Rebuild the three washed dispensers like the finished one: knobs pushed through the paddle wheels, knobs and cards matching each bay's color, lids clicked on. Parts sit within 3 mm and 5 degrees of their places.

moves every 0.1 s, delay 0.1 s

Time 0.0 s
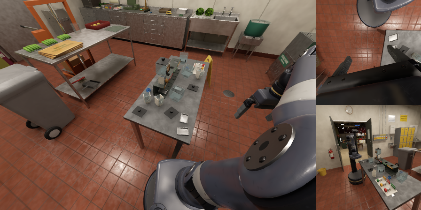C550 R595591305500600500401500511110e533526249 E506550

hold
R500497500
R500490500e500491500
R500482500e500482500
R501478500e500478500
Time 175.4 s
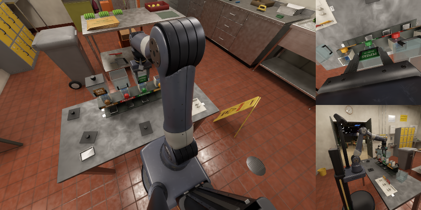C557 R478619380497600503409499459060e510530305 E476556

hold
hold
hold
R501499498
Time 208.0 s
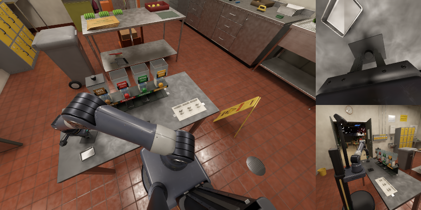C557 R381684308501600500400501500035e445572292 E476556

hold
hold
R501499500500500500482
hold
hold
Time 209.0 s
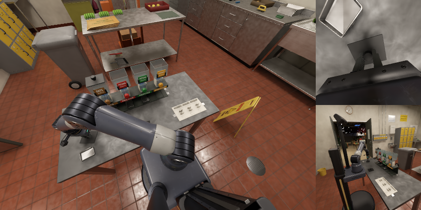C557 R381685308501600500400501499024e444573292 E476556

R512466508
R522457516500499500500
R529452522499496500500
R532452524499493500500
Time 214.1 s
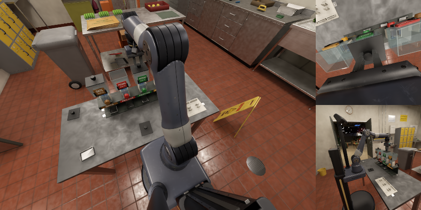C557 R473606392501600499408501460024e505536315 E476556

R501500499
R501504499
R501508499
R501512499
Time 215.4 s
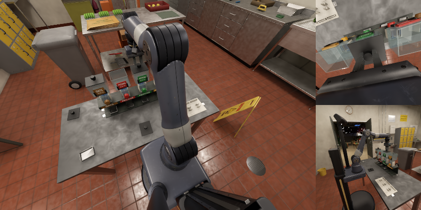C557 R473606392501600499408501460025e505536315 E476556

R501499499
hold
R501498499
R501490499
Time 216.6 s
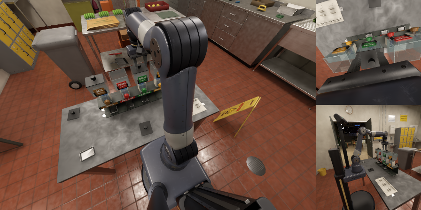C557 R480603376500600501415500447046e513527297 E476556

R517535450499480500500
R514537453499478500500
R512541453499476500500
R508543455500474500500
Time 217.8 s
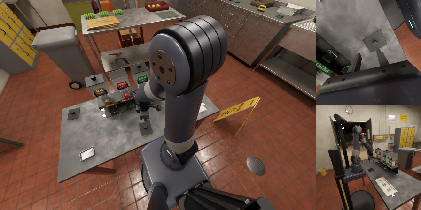C557 R481657327498600503511503401046e509526291 E476556

R499533487497489498500
R502524493498495499500
R501516498
R501508500500500500500
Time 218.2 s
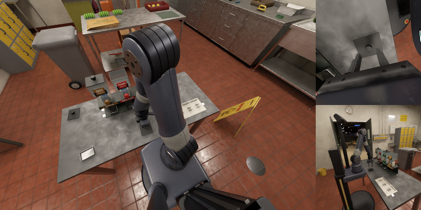C557 R480672321500600500530500405046e496533303 E476556

hold
hold
hold
hold
hold
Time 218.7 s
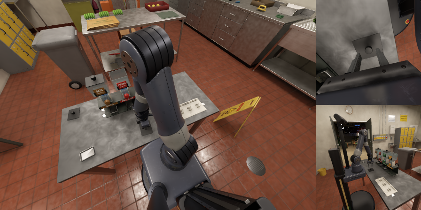C557 R480674322500600500530500405046e494534305 E476556

hold
R501504499
R501510499
R501516500
R501520500500500500489
R501518500
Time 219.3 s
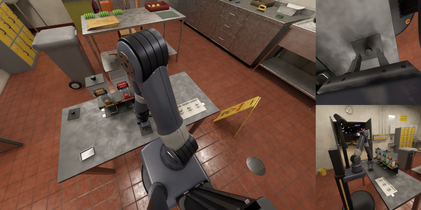C557 R480678321500600500530500405046e491537308 E476556

R500514499
R501508499
R501502500
hold
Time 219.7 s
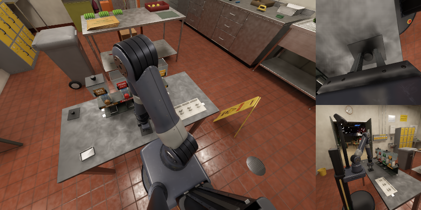C557 R480685321501600500530500405035e486542314 E476556

R501499500500500500482
hold
hold
hold
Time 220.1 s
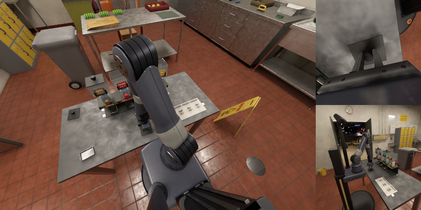C557 R480684321501600500530499405025e486542314 E476556

hold
hold
R500491500
R499481503501501501500
R496468512502506502500
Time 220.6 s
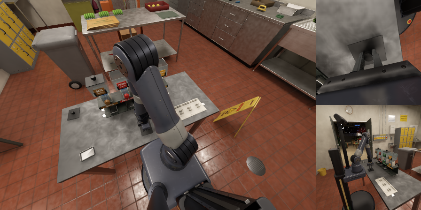C557 R480683321501600500530499405024e487541313 E476556

R495458521502512503500
R500450524500518501500
R507446524498522499500
R512444524497524498500
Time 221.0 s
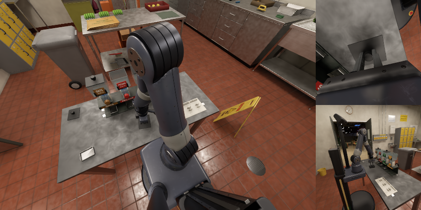C557 R478666329498600502514502401024e501531301 E476556

R514445524496526498500
R515446526497527498500
R516448528498527499500
R518448531499528499500
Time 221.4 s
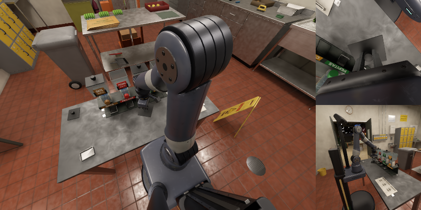C557 R484643339500600497477497403024e514525289 E476556

R518451533498528499500
R518452536498527499500
R518454537497526499500
R520454536494525497500
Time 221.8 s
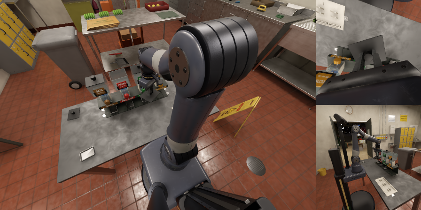C557 R491621353499600494440495420024e518525286 E476556

R522455534491524496500
R520458537490521496500
R516463541492517497500
R510473549498511499500
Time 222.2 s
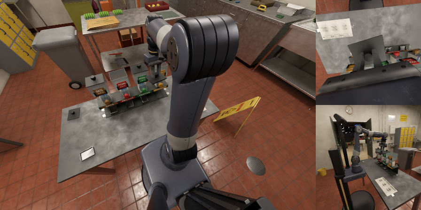C557 R500601368500599483415491447024e518527297 E476556

R506482555505507500500
R503490557508504501500
R502495554509502502500
R501501543507501501500
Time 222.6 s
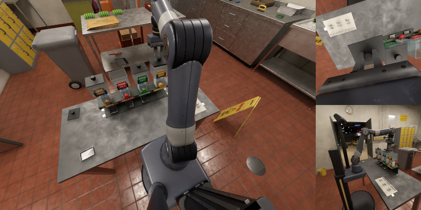C557 R504592390498599486409493459024e517534315 E476556

R501506528504501500500
R500511514
R500513505
R500509500
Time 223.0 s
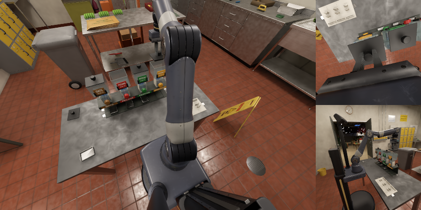C557 R505595404497600492409495460024e516540324 E476556

hold
hold
hold
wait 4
R500508499
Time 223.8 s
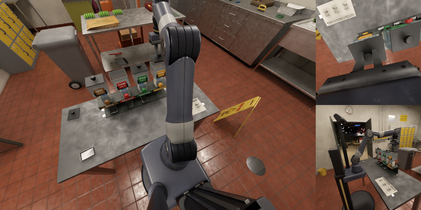C557 R504596404497600493409495460024e516540324 E476556

R500515498
R500515499
R500511499
R500508499
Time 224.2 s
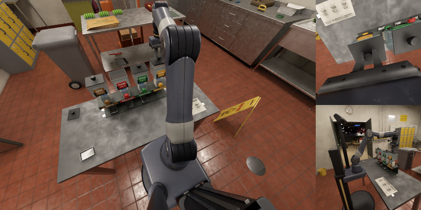C557 R504602404497600493409495460024e516540324 E476556

R500504499
R501502502
R503501504
R502502502502500500500
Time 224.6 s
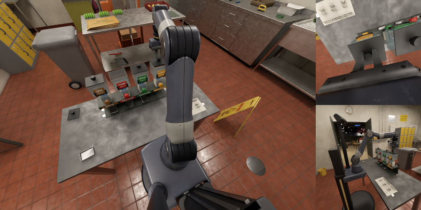C557 R504604405498600493409495460024e516540325 E476556

R501503499504500499500
R499503496505500498500
R498502496504501498500
R499500497503501499500
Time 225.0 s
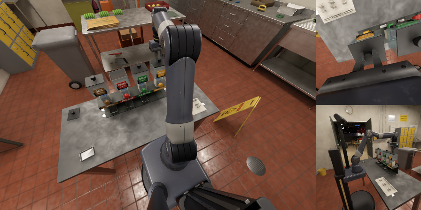C557 R504606404499600498409499460024e516539323 E476556

hold
hold
R500500499
hold
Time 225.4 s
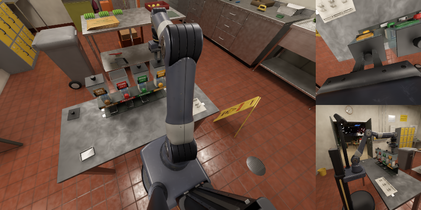C557 R504606404500600500408500460024e516537321 E476556

R500500499
R501504499
R501508499
R501511499
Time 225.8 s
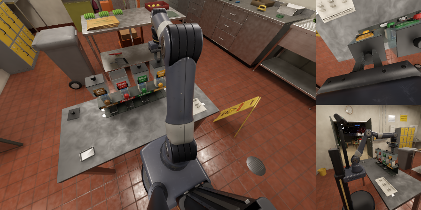C557 R504606404500600500408500460025e516537321 E476556

R500514500
R500515499
hold
hold
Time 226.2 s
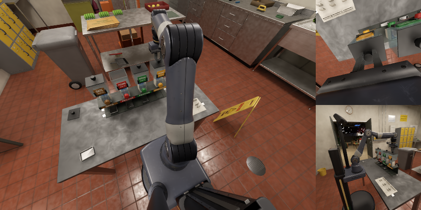C557 R504607405500600501408500460025e515537322 E476556

R499505499
R499498499
hold
R500499499499500500513
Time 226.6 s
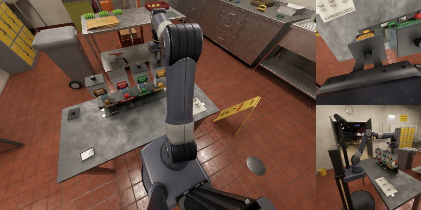C557 R504606404500600500408500460025e516537321 E476556

hold
hold
hold
R501498499
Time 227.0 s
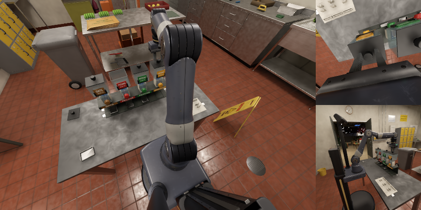C557 R504606404500600499408500460038e515538321 E476556

R501490499
R500481498
R501474494
R503473487500500500508
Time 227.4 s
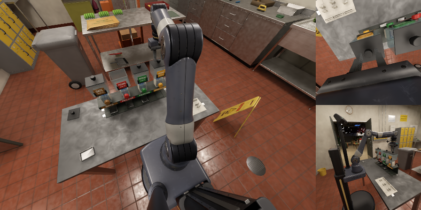C557 R504601404500600499408500460038e516537321 E476556

R505477474
R506485465
R505490469
R504493480
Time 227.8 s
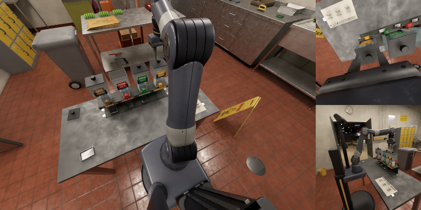C557 R505593393500600500408500460046e517532311 E476556

R502497491
R501499497
hold
hold
B500503500
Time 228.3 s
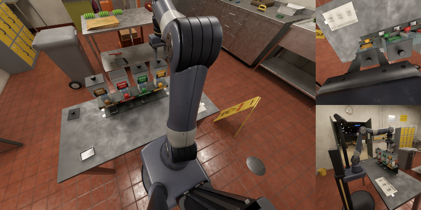C557 R506592389500600499408500460046e518530306 E476556

B500511500
B500522500
B500534500
B500545501
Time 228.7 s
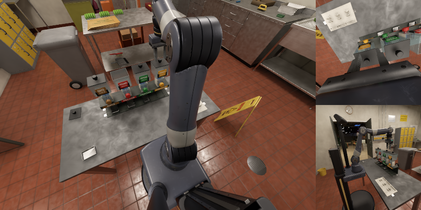C557 R506592389500600499408500460046e517530306 E476556

B500553501
B500558501
B500562500
B499566500
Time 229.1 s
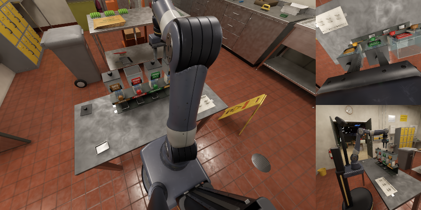C557 R506592389500600499408500460046e518530306 E476556

B499566500
B500562501
B500558501
B500551501
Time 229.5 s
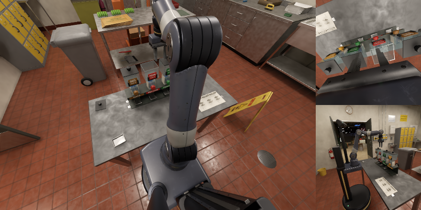C557 R506592389500600499408500460046e518530306 E476556

B500542500
B500532500
B500520500
B500509500
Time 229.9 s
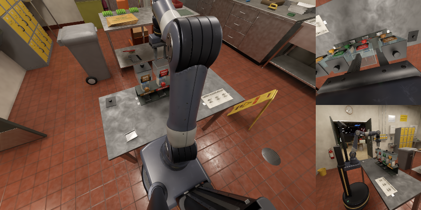C557 R506591389501600499408500460046e519530307 E476556

hold
hold
hold
hold
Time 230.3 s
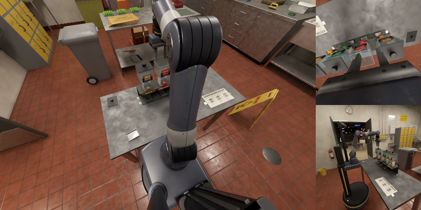C557 R506592389500600499408500460046e518530306 E476556

R495506493
R488514486
R477524476500503500500
R468531469500506500500
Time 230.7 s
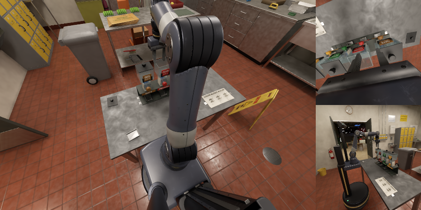C557 R503595387500600499408500460046e517529304 E476556

R460535468500512500500
R455533473500518500500
R450532480500524501500
R447530487500526501500
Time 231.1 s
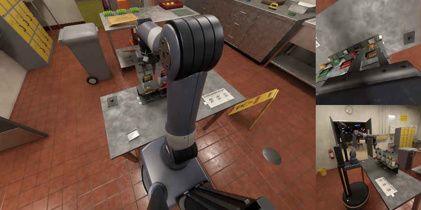C557 R487609375501600499403501477046e514528299 E476556

R445529495500528501500
R444529500500529501500
R444530504500530501500
R445530507500531500500
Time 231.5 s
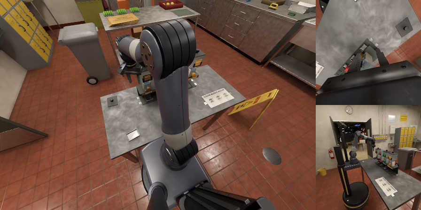C557 R463622372501600499402501518046e503532305 E476556

R446531509500530500500
R447534511501529501500
R449535512501528501500
R450536511500528501500
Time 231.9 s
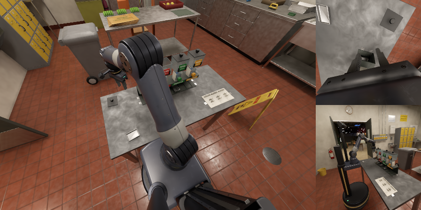C557 R440636376501600500419501558046e488543316 E476556

R451539511500527501500
R454541512501525501500
R457543512501522501500
R461543510501519501500
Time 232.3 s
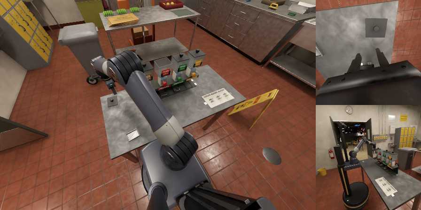C557 R419653381501600499447501585046e472560325 E476556

R471539508500516501500
R482534505500511501500
R493525503501506501500
R499516501
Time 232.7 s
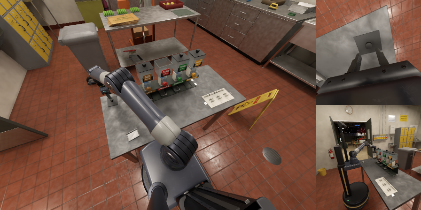C557 R406670384501600499469501595046e462579331 E476556

R501507501
hold
R501499500
hold
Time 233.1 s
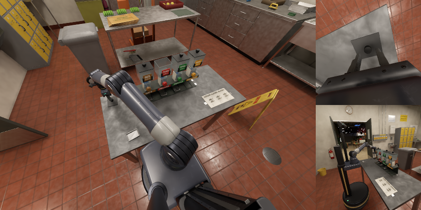C557 R405675385501600500470500595046e461582331 E476556

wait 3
R501505499
R501511499
R501517499
R501520499500500500489
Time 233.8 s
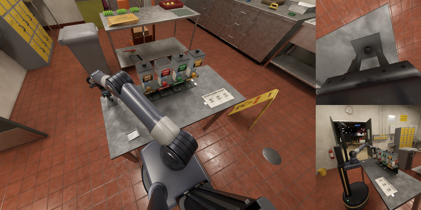C557 R405677385501600500470500595046e460583331 E476556

R501517499
R501510500
R501504500
hold
